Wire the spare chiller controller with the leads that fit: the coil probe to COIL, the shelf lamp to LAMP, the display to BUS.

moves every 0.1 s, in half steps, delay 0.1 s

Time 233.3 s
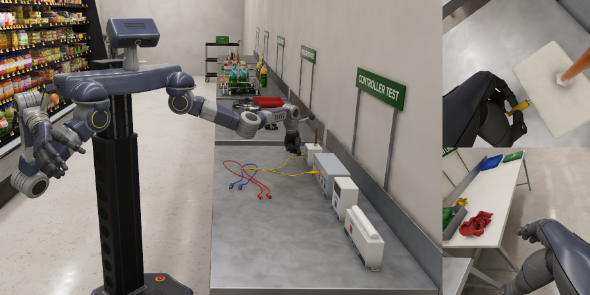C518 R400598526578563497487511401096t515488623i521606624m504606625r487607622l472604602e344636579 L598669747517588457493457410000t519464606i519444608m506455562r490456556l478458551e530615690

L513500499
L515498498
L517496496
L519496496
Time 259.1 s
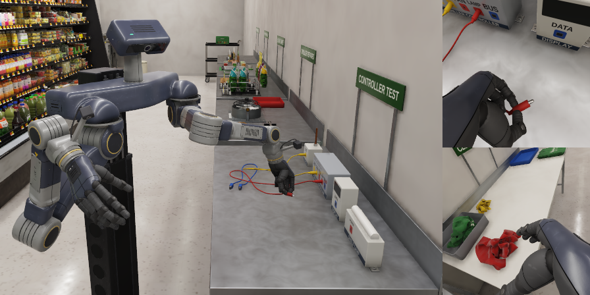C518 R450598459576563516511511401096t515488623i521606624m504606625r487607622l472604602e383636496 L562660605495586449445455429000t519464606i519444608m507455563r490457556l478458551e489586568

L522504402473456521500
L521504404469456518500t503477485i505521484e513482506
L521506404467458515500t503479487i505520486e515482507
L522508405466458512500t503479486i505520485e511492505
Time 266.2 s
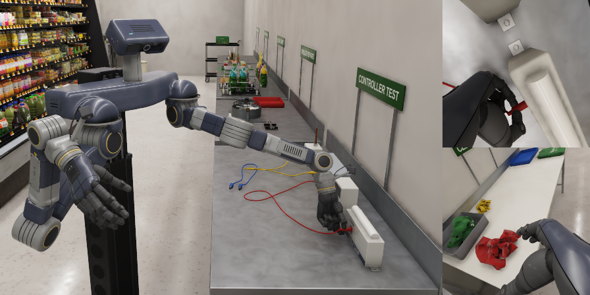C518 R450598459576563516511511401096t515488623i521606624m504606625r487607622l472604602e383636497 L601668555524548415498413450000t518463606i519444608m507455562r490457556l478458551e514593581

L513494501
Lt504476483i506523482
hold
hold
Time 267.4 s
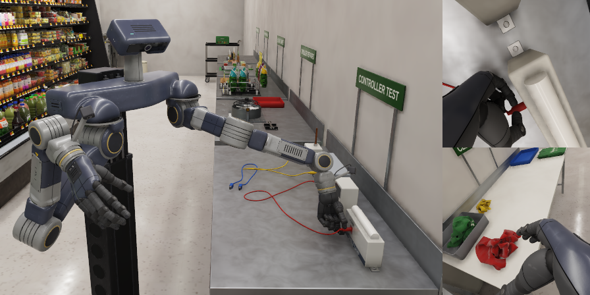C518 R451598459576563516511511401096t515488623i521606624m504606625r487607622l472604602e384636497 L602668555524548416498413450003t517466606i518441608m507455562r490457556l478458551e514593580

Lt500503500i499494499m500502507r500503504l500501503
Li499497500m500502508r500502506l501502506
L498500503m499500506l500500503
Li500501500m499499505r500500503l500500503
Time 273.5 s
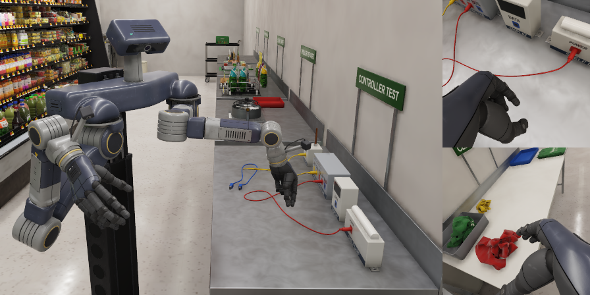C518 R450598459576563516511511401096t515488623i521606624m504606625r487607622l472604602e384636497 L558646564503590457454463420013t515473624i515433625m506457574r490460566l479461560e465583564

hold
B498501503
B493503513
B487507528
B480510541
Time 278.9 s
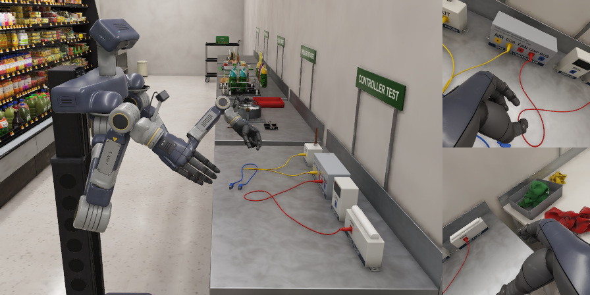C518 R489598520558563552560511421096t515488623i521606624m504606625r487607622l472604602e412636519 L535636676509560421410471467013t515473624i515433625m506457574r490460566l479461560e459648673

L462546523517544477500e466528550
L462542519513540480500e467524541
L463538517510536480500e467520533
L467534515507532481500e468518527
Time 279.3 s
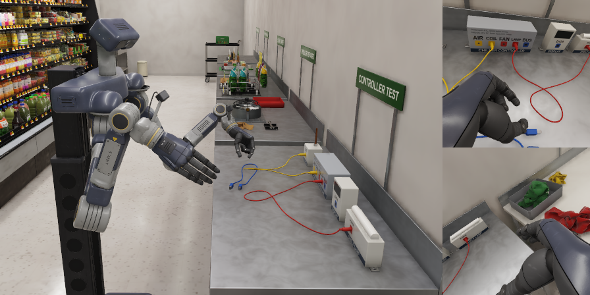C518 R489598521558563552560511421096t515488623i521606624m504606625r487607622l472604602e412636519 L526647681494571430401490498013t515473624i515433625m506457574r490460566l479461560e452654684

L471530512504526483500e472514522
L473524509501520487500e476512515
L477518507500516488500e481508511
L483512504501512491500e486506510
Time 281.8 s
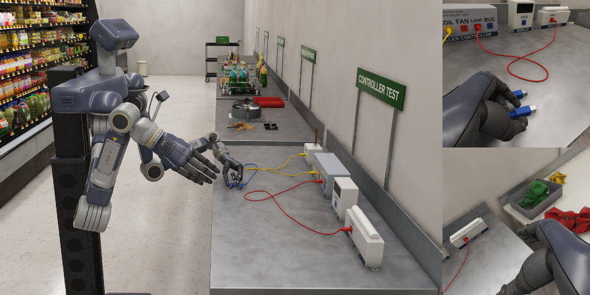C518 R489598520558563552560511421096t515488623i521606624m504606625r487607622l472604602e412636519 L514674670490575435403507523007t516470624i515437625m506457574r490460566l479461560e428664685

Lt499497500i501505500
Lt499497500i501505500
Lt499501500i500501500
Lt500493498i501507497m500500499r500500499l500500499
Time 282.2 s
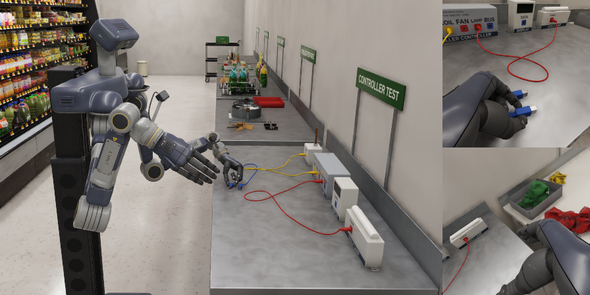C518 R489598520558563552560511421096t515488623i521606624m504606625r487607622l472604602e412636519 L514674670490575435403507523003t516467624i516442626m506457574r490460566l479461560e428664685

Lt500485495i502514494m500500497r500500497l500500497
Lt500488496i501510496l501500497
Lt500491497i501508497m500500497r500500497
Lm500500497r500500497l501499498
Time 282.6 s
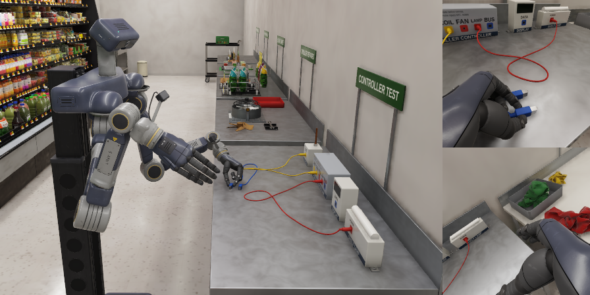C518 R489598520558563552560511421096t515488623i521606624m504606625r487607622l472604602e412636519 L514674670490575435403507523001t516466624i516443625m506457572r490460563l479461557e428664685

Lt500492498m500500497l501499498
Lm500500497r500500497l500500498
Lm500500497r500500497l500500498
hold
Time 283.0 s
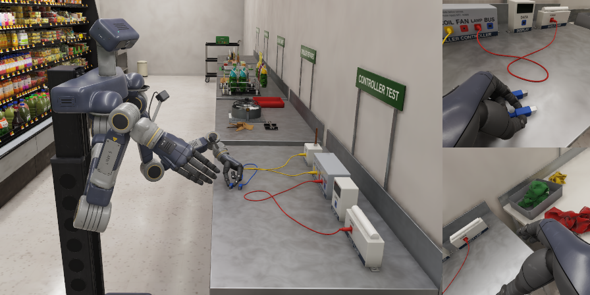C518 R489598520558563552560511421096t515488623i521606624m504606625r487607622l472604602e412636519 L514674670490575435403507523002t516466624i516443625m506456568r490460560l479460554e428664685

Lm500500497r500499497l500499498
L497496501
L497470501500496500500
L497446501500492500500i501508498m500499498r500499499l500499499
L495454497500474500500
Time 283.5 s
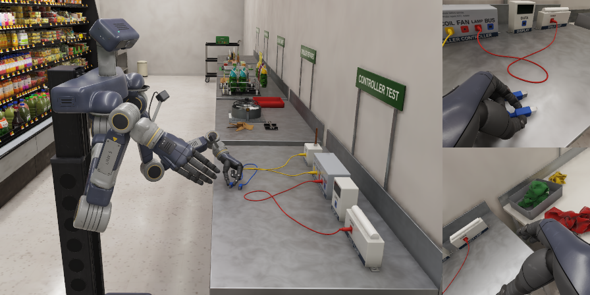C518 R489598521558563552560511421096t515488623i521606624m504606625r487607622l472604602e412636519 L514671670490575435403507522002t515467624i516443625m506456565r490459557l478459552e428664685

L493472493500456500500
L490488489498448499500r499499499l500500499
L490496489498444499500
L491500492500444500500
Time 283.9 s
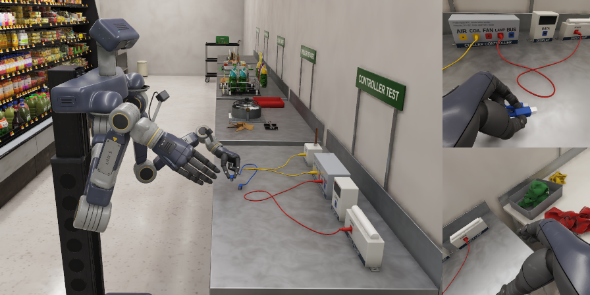C518 R489598520558563552560511421096t515488623i521606624m504606625r487607622l472604602e412636519 L514665669509575435400507493002t515466624i516443625m506455563r490458556l478458551e417665683

L492500490500444500500
L493502488497444501500
L493502488497444501500t501492498r500499500
L493500488500444500500t502491498i502509497
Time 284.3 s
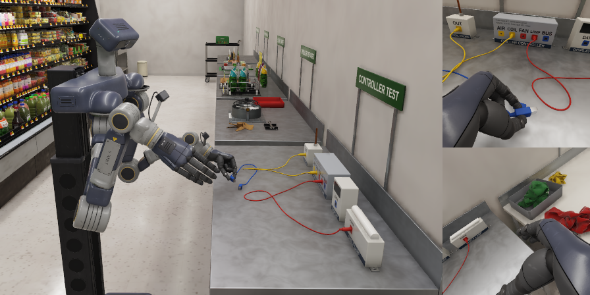C518 R489598520558563552560511421096t515488623i521606624m504606625r487607622l472604602e412636519 L513665666535575445412506452002t515466624i516443625m506455563r490458556l478458551e402665685

L493500488500444500500
L495500490500444500500t502489497i502511496
L496500491500442500500t502487496i502513495
L496500491500442500500t502485495i502515494
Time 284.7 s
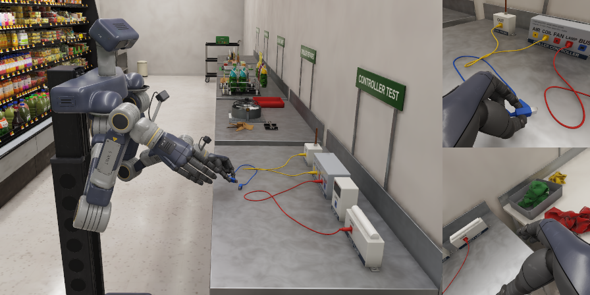C518 R489598520558563552560511421096t515488623i521606624m504606625r487607622l472604602e413636519 L513665664555576464440506421002t516466624i517443625m506455563r490457556l478458551e403665687

L498500489500442500500t502483494i503516493
L498502489500442500500t502481493i503518492
L502502489500444500500t502482493
L520502491499446502500
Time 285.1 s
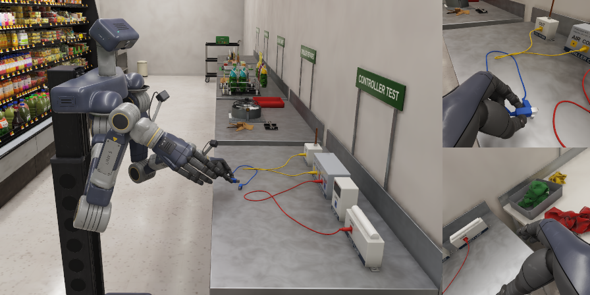C518 R489598520558563552560511421096t515488623i521606624m504606625r487607622l472604602e412636519 L513665662565575491480507402001t515466624i519444625m506455563r490457556l478458551e419665682

L543504496499448502500t504482494i500518492
L573508508499462502500
L596510516499478502500
L605510524500490500500
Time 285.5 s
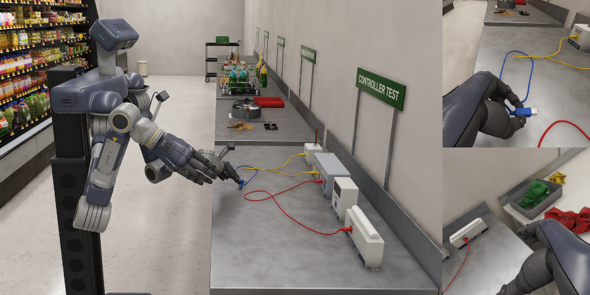C518 R489598520558563552560511421096t515488623i521606624m504606625r487607622l472604602e412636519 L523667662564575516516507402001t515466624i518444625m506455563r490457556l478458551e439660672

L604512526
L590516522
L574520518
L552522514
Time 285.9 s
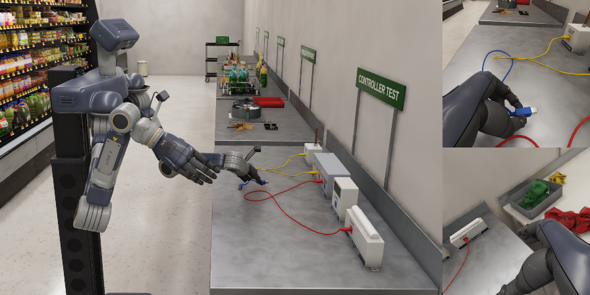C518 R489598521558563552560511421096t515488623i521606624m504606625r487607622l472604602e412636519 L545670666563575520522507403001t515466624i517444625m506455563r490457556l478458551e453651667

L534520510t505481493
L516512505
L502504504498500499500t504487496i501512496m500500499
Lt502492498i500507498
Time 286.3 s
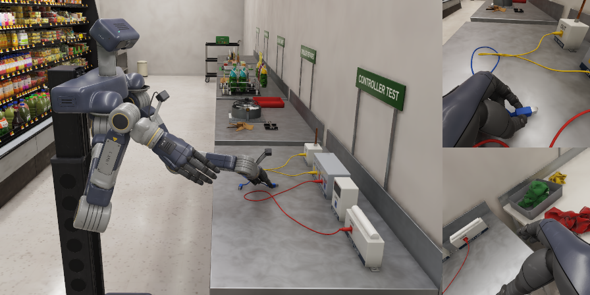C518 R489598520558563552560511421096t515488623i521606624m504606625r487607622l472604602e412636519 L554674668563575519521507403001t517466624i517444625m506455563r490457556l478458551e458647666

hold
Lt501493498
Lt501494498i501506498
L499498502t500498499i500502499
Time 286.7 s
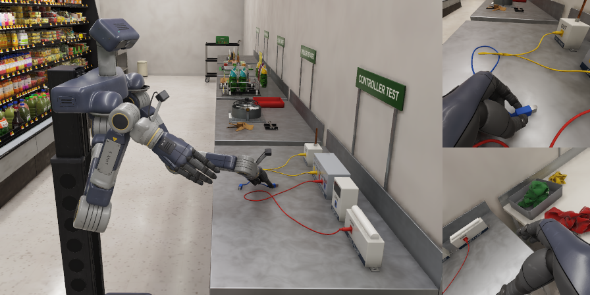C518 R489598520558563552560511421096t515488623i521606624m504606625r487607622l472604602e412636519 L554674668563575519521506403002t517466624i516443626m506455562r490457556l478458551e458647666

Lt500501500i500499500
Lt500502500i500498500
Lt500503500i500497500
Lt500504500i499496500
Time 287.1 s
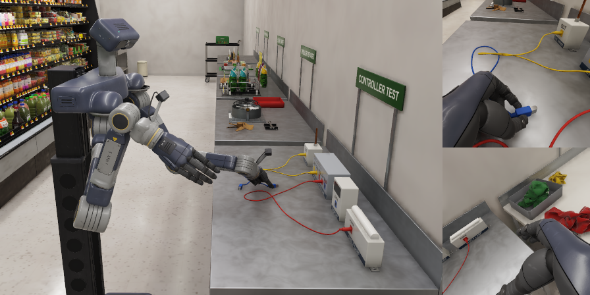C518 R489598520558563552560511421096t515488623i521606624m504606625r487607622l472604602e412636519 L554674668563575519521506402005t517468624i516441626m506455562r490457556l478458551e458647666

Lt499505500i499493500m500501505r500502504l501501504
Lm500501504r500501503l500501503
Lt499502500i500496500m500501508r500502507l501502506
Lt499500500m500500504r500500504l500501503
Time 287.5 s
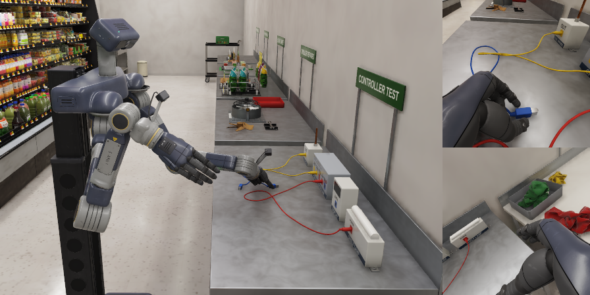C518 R489598520558563552560511421096t515488623i521606624m504606625r487607622l472604602e412636519 L554674668563575519521506402012t517473624i515435625m507456566r490458559l478459553e458647666

Lt499500500r500500504
Lt499500500m500500502r500500502l500500502
Lr500500502
Lm500500502r500500502
Lm500500502l501500502
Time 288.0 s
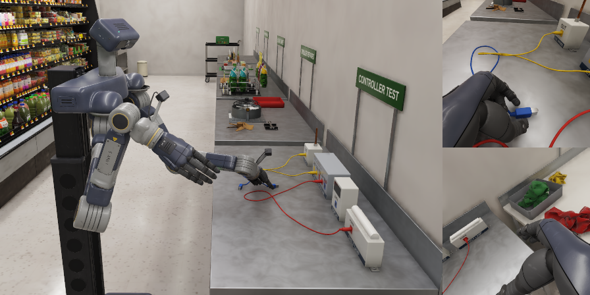C518 R489598520558563552560511421096t515488623i521606624m504606625r487607622l472604602e412636519 L554674668563575519521506402013t515473624i515433626m507457571r490459565l478461558e458647666

L496496500m500500502r500501501
L483476496m500500502r500501501
L470454495501504503500
L467436496503516507500
L473428497505530510500
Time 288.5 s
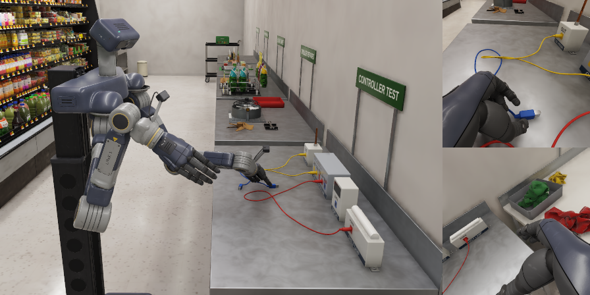C518 R489598520558563552560511421096t515488623i521606624m504606625r487607622l472604602e412636519 L551669667563576518520507402013t515473624i515433626m507457573r490460566l479461560e457649667

L487432501508542514500
L497440505509548515500
L500446504512548515500
L500452504511542512500
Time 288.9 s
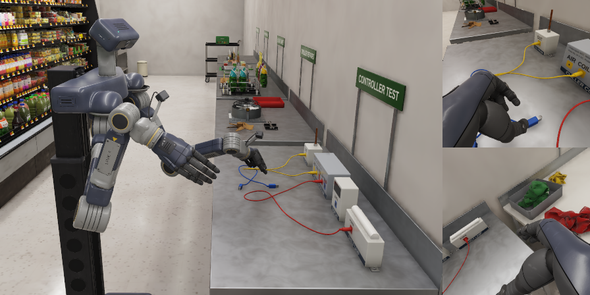C518 R489598520558563552560511421096t515488623i521606624m504606625r487607622l472604602e412636519 L547654667558581504489512401013t515473624i515433626m507457574r490460566l479461560e454652671

L500466504508532510500
L499478502506522506500
L499488502503510502500
hold
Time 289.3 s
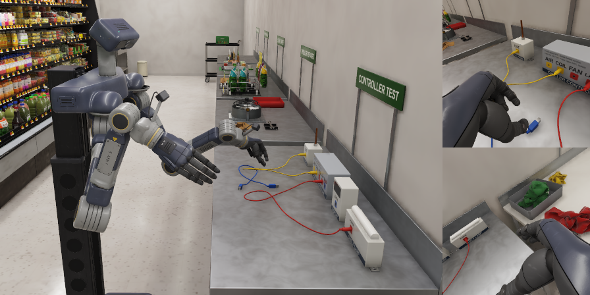C518 R489598520558563552560511421096t515488623i521606624m504606625r487607622l472604602e412636519 L547646666551586495463517408013t515473624i515433626m507457574r490460566l479461560e454652674

L499498502
hold
B501500499
B504500490
B511501473
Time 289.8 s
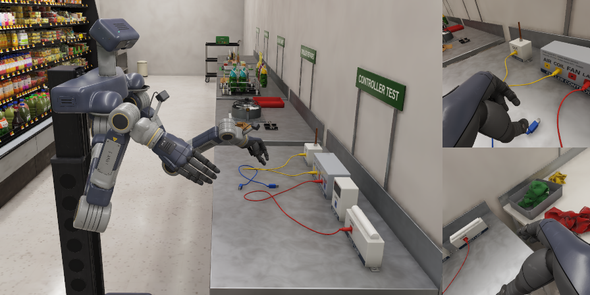C518 R489598520558563552560511421096t515488623i521606624m504606625r487607622l472604602e412636519 L548646666551586495463517409013t515473624i515433626m507457574r490460566l479461560e454652674

B519501456
B524501446
B526500442
B524500446
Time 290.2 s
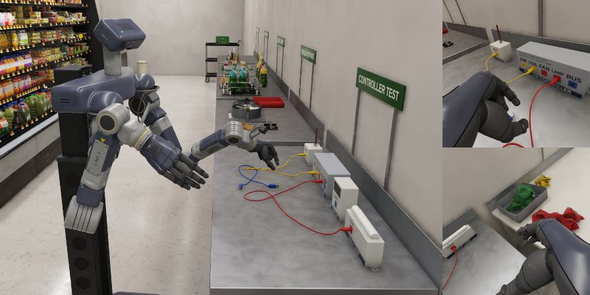C518 R482598510564563544550511414096t515488623i521606624m504606625r487607622l472604602e406636518 L558646648550586489452517414013t515473624i515433626m507457574r490460566l479461560e466652667

B519501456
B512501471
hold
hold
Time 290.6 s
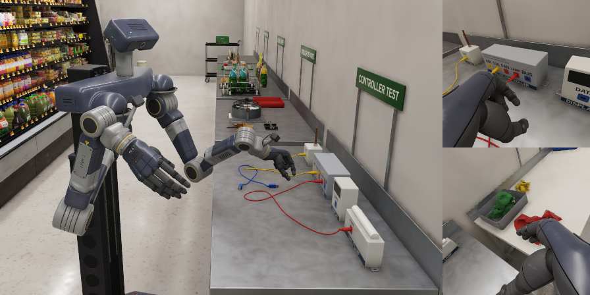C518 R474599498569563536537511408096t515488623i521606624m504606625r487607622l472604602e399636517 L568646624548586483441517421013t515473624i515433626m507457574r490460566l479461560e479652657

L497498505
hold
hold
hold
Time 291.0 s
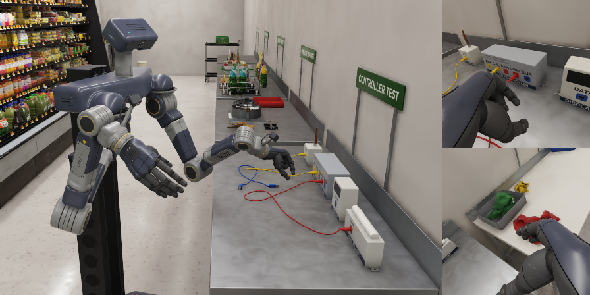C518 R473598499569563535537510408096t515488623i521606624m504606625r487607622l472604602e399636517 L567646625548586483441517421013t515473624i515433626m507457574r490460566l479461560e479652657

hold
hold
hold
hold
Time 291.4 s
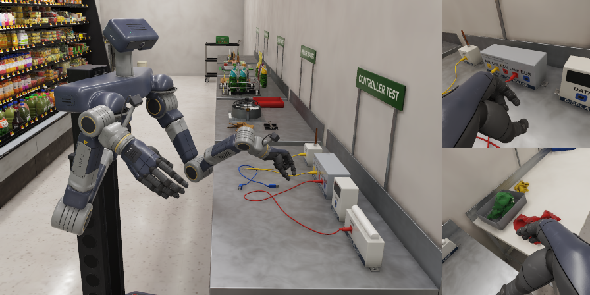C518 R473598499569563535537511408096t515488623i521606624m504606625r487607622l472604602e399636517 L567646625548586483441517421013t515473624i515433626m507457574r490460566l479461560e479652657

L484504525498512499500
L465510551494526498500
L447516575491538499500
L438520591489546498500
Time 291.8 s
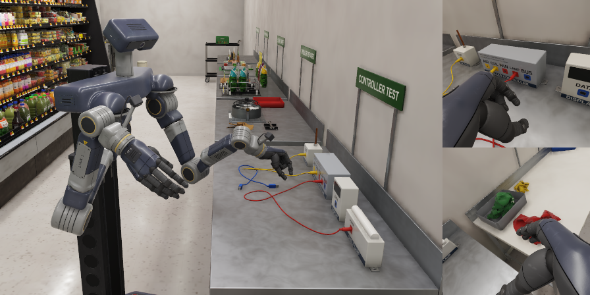C518 R473599498569563535537511408096t515488623i521606624m504606625r487607622l472604602e399636517 L564647630546585476433516427013t515473624i515433626m507457574r490460566l479461560e474657662

L433520597489550498500
L432520599489552498500
L432520596490552501500
L434520593490550501500
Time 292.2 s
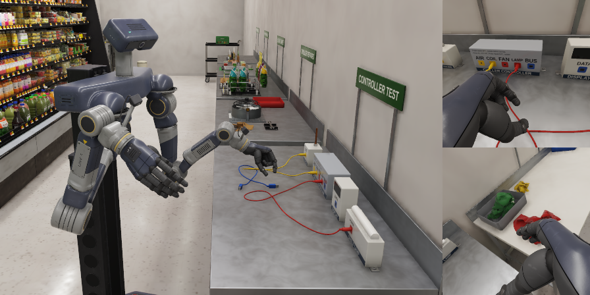C518 R473598499569563535537511408096t515488623i521606624m504606625r487607622l472604602e399636517 L549652650534582454411512455013t515473624i515433626m507457574r490460566l479461560e450665676

L436520592490552501500
L435522591489552502500
L440524580491550504500
L447528561492544505500
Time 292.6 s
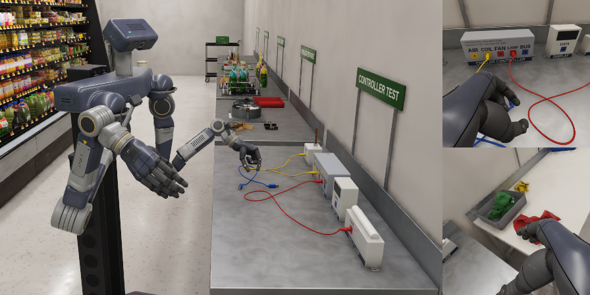C518 R473598499569563535537511408096t515488623i521606624m504606625r487607622l472604602e399636517 L533656670513578439401509491013t515473624i515433626m507457574r490460566l479461560e444666676

L467530526493528503500
L483530496496514502500
L493520488
hold
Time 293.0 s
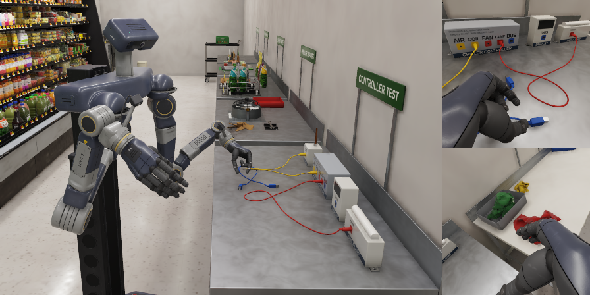C518 R473598499569563535537511408096t515488623i521606624m504606625r487607622l472604602e399636517 L525663677497575434401507512013t515473624i515433626m507457574r490460566l479461560e447665677

hold
L499500502
L497502501
L498516492501506498500
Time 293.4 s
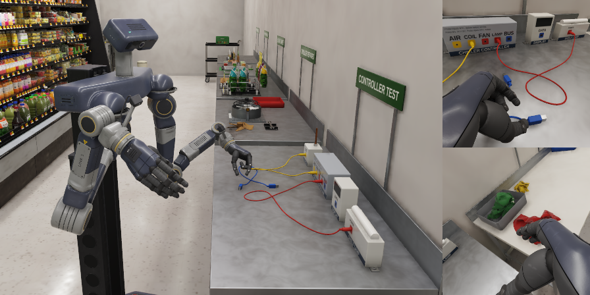C518 R473598499569563535537511408096t515488623i521606624m504606625r487607622l472604602e399636517 L525664676497575434401507513013t515473624i515433626m507457574r490460566l479461560e446665677

L497530482501514498500
L496538476502514501500
L496536476502508501500
L495528478500504500500
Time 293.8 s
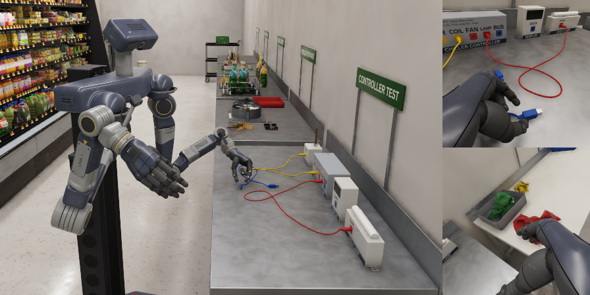C518 R473598499569563535537511408096t515488623i521606624m504606625r487607622l472604602e399636517 L524671672491576435402507521013t515473624i515433626m507457574r490460566l479461560e445665676

L495520482
L498512492
L498504499
hold
